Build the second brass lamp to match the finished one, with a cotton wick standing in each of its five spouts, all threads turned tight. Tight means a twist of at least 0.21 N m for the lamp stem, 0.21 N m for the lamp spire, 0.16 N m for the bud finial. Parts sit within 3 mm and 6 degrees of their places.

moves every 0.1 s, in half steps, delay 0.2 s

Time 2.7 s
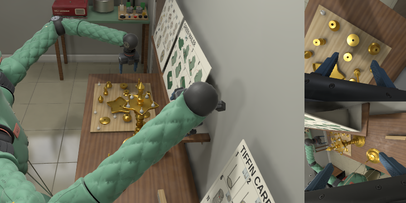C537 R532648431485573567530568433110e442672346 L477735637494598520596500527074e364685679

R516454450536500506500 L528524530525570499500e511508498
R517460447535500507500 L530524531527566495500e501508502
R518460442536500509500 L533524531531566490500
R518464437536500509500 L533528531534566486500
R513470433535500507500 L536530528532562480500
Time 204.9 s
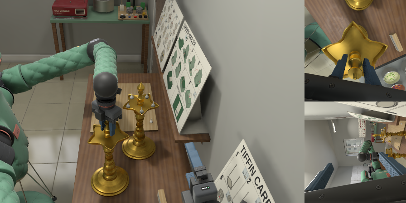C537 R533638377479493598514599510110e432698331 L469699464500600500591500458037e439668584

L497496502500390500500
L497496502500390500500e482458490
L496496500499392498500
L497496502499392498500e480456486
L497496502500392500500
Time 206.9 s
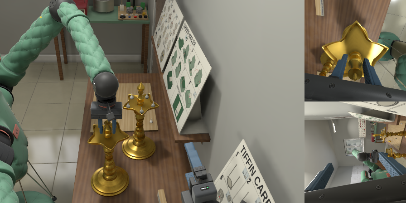C537 R533638377479493598514599510110e432698331 L469698464499600500400499493037e406618572

hold
hold
hold
hold
L498498501500544500500e533530501
L498498501500590500500
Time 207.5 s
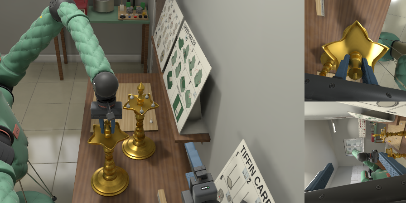C537 R533638377479493598514599510110e432698331 L469698464500600500400500493028e406618572

L498498501500608500500e562568521
L497498499498610501500
L497498499498608501500e558570514
L497498499500606500500
L497498499500606500500e552568508
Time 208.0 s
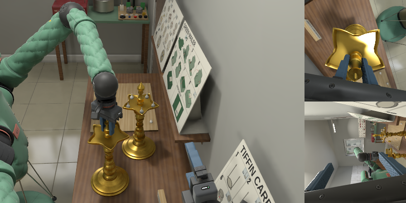C537 R533638377479493598514599510110e432698331 L469698464500600500420500561028e416629579

L498498501498610501500
L498498501498608501500e548570501
L498498501498608501500
L497498499500606500500e541564494
L497498499500610500500
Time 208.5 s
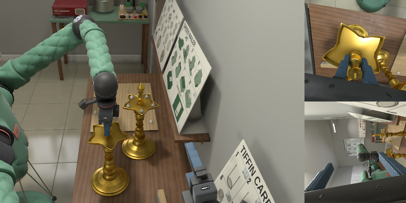C537 R533638377479493598514599510110e432698331 L469698464500600500517500599028e428647584

L497498499498610501500e537562491
L498498501498608501500
L498498501500608500500e532560487
L498498501500608500500
L498498501498610501500e528556485
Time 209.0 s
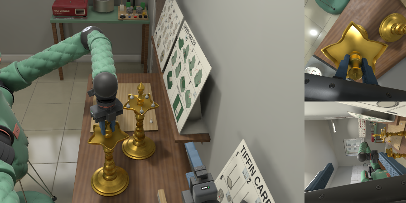C537 R533638377479493598514599510110e432698331 L469699464500600500588500548028e435658585

L498498501498610501500
L498498501500610500500
L498498501500608500500e521548480
L498498501500608500500
L498498501500606500500
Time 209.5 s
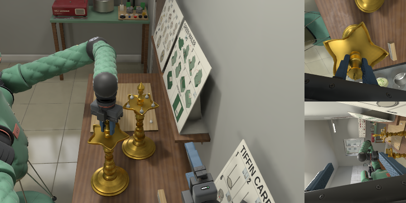C537 R533638377479493598514599510110e432698330 L469699464500600500588500452028e440671584

L498498501500608500500e518544480
L498498501500610500500
L498498501500608500500e515538479
L498498501500600500510e509522485
L498498501500566500500e503502489
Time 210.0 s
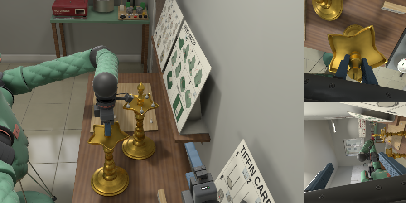C537 R533638377479493598514599510110e432698331 L469699464500600500497500400028e445683581

hold
hold
L497496502500496500500
L497496502500460500500
L497496502500418500500e495478496
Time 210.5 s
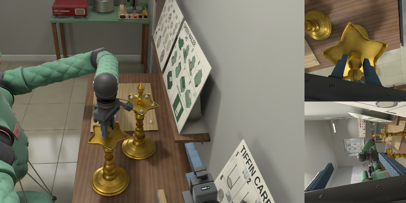C537 R533638377479493598514599510110e432698331 L470699464500600500460500408038e444683581

L496496500500398500500
L496496500500392500500e490468499
L497496502500394500500
L497496502500392500500e489466497
L497496502500394500500
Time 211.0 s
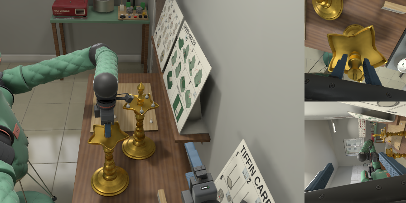C537 R533638377479493598514599510110e432698330 L469699464500600500538500407038e441674583

L498496501500394500500e487464494
L498496501499392498500
L497498502500392500500e484462493
L496498500500392500500
L496496500500394500500e483460487
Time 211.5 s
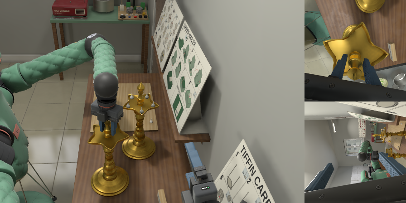C537 R533638377479493598514599510110e432698331 L470699464500600500598500482038e436662585

L497496502500396500500
L498496501500394500500e480456486
L498496501499394498500
L497494502499394498500e477454481
L497496502500394500500
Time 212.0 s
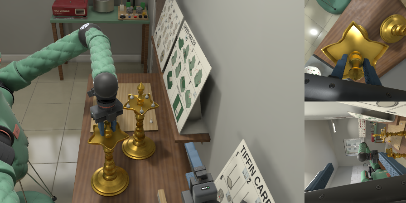C537 R533638377479493598514599510110e432698331 L469699463500600500569500573038e429648584

L497496502500392500500e473452474
L498498501500394500500
L497496502500394500500e470450469
L497498502500394500500
L497496502499392498500e465450463
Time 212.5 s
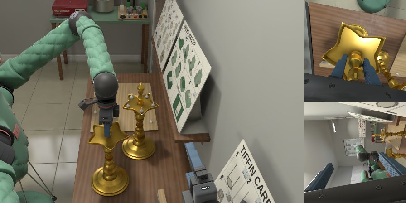C537 R533638377479493598514599510110e432698331 L469699464499600500476500597038e419633580

L497496502499392498500
L497494502500394500500e462452453
L498498501500394500500
L497498499500398500500e461458444
L497496502500434500500
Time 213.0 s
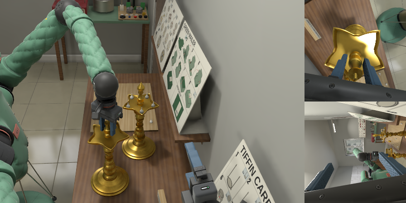C537 R533638377479493598514599510110e432698331 L469699464499600500409499542038e409621574

hold
L499498503499496498500
L498498501499500498462
hold
hold
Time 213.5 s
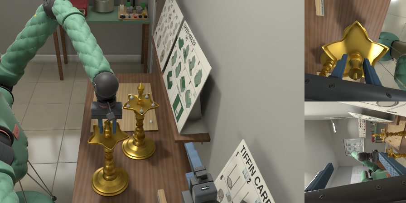C537 R533638377479493598514599510110e432698331 L470699464500600500400500493038e402613568

hold
hold
hold
L498498501500544500500
L498498501500590500500e562556525
L498498504500606500500
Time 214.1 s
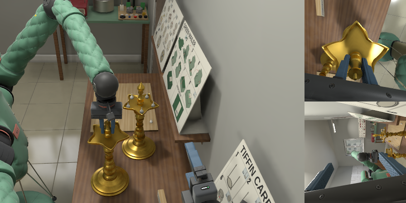C537 R533638377479493598514599510110e432698331 L469699464500600500400500493027e402613568

L497498502500606500500e564568524
L498498501498608501500
L498498501498610501500e562572516
L498498501499608503500
L498498501500610500500e555572509
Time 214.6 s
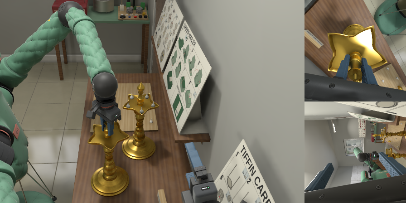C537 R533638377479493598514599510110e432698331 L469699464500600500434500575026e415628578

L498498501500610500500e550570505
L498498501499606503500
L500498500499608503500e546568498
L500498500500608500500
L500498500500608500500e541566494
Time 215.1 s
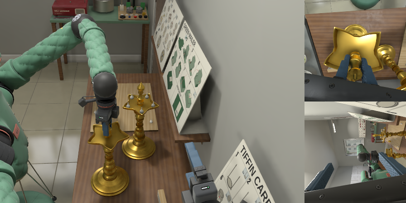C537 R533638377479493598514599510110e432698331 L469699464500600500537500593026e428646584

L500498500498608501500e537562491
L499498498498610501500
L499498498498608501500e533560489
L497498499498608501500
L497498499498608501500
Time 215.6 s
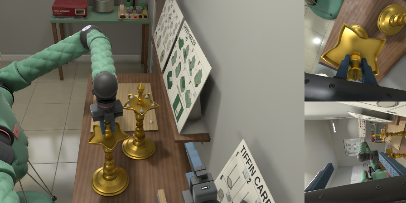C537 R533638377479493598514599510110e432698331 L469699464500600501596500529026e434658585

L497498499498608501500e526556484
L497498499498608501500
L497498499498608501500e524550481
L497498499498608501500
L496498500500610500500
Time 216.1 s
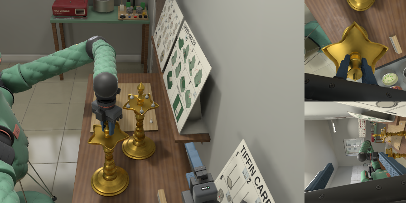C537 R533638377479493598514599510110e432698331 L470699464500600500576500436026e440670584

L496498500501608502500e518546480
L496498500501608502500
L496498500501606502500e515540479
L496498500501606502500
L496498500501600502511e508520486
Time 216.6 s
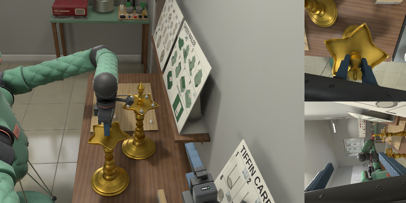C537 R533638377479493598514599510110e432698331 L470699464500600500487500401026e444681582

L497498502501562502500e500498493
L497498502501524502500
hold
L496496500500496500500
L497496502500462500500
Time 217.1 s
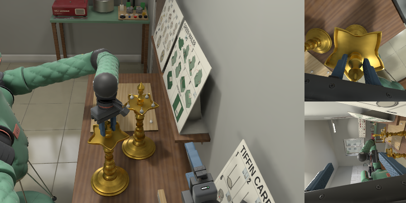C537 R533638377479493598514599510110e432698331 L469699464500600500427500432037e445684581

L497498502500420500500
L497496502500400500500e493474497
L497496502499396498500
L497496499499396498500e490468499
L497496499500398500500
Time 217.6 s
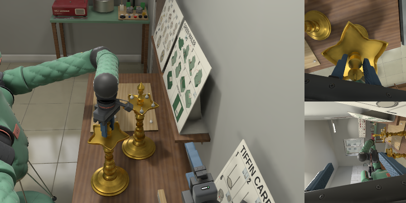C537 R533638377479493598514599510110e432698331 L469699464499600500467500406037e443680582

L497496502500398500500e490466495
L497496502500396500500
L497496502500398500500e487464494
L498498501500398500500
L497496502500398500500e486464492
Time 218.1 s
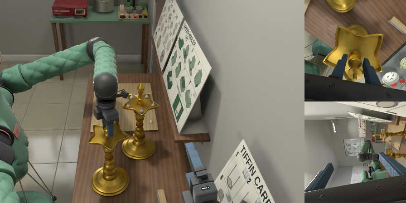C537 R533638377479493598514599510110e432698330 L469699464500600500567500426037e438667584

L497498502500396500500
L496496500500396500500e483458487
L498496501500396500500
L498494501499398498500e482458485
L497496502499398498500
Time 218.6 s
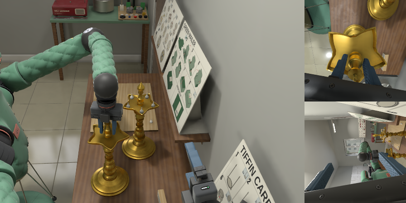C537 R533638377479493598514599510110e432698331 L469699464500600500599500513037e432654584

L497496502500398500500e477456481
L497498502500398500500
L498496501500396500500e475454475
L497496502500398500500
L496496500500400500500e473456472
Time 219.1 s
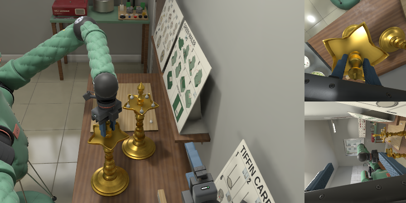C537 R533638377479493598514599510110e432698331 L469699464500600500545500589037e424640582

L497498502499396498500
L498496501499398498500e467454466
L497496502500398500500
L496496500500396500500e463452455
L497496499499396498500
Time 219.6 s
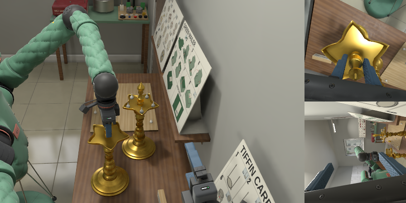C537 R533638377479493598514599510110e432698331 L469699464500600500463500593037e416628578

L498496501499398498500e462458449
L497498502500404500500
L497496502500436500500
L498496504500476500500
hold
